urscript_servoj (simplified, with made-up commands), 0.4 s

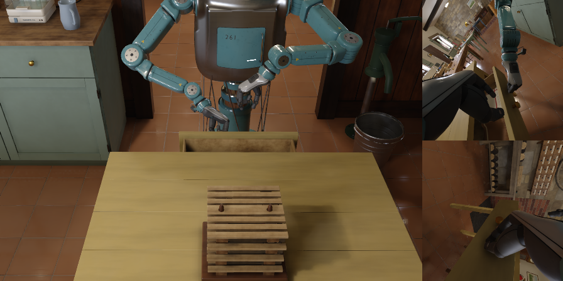R joints 49 45 -82 110 -1 -28 -6, 483 -92 712, 74 -1 -68, 1 100 0, 0, tips 16 40 123, 18 51 125, 6 44 64. L joints 83 33 -81 110 72 -56 -1, 467 13 865, 7 0 -100, -24 97 -1, 17, tips 15 -24 124, 16 -69 125, 6 -44 74. Torso joints 230. Base. Camera 1820 -130 1779, -78 0 -62, 0 100 0
right: servoj([0.8490, 0.7879, -1.4362, 1.9266, -0.0236, -0.4923, -0.0986])
right: rq_move(255)
right: set_thumb([0.016, 0.040, 0.123])
right: set_index([0.018, 0.051, 0.125])
right: set_middle([0.006, 0.044, 0.064])
left: servoj([1.4486, 0.5713, -1.4179, 1.9174, 1.2574, -0.9796, -0.0233])
left: rq_move(209)
left: set_thumb([0.015, -0.024, 0.124])
left: set_index([0.016, -0.069, 0.125])
left: set_middle([0.006, -0.044, 0.074])
set_torso([0.230])
set_base([0.000, 0.000, 0.0000])

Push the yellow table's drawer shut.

right: servoj([0.9057, 0.7438, -1.4379, 1.8067, 0.0140, -0.4158, -0.1183])
right: set_thumb([0.016, 0.055, 0.117])
right: set_index([0.020, 0.035, 0.118])
right: set_middle([0.006, 0.044, 0.066])
left: servoj([1.4483, 0.5713, -1.4178, 1.9159, 1.2587, -0.9789, -0.0251])
left: set_thumb([0.015, -0.025, 0.124])
left: set_index([0.015, -0.069, 0.125])
set_base([0.000, 0.000, 0.0001])
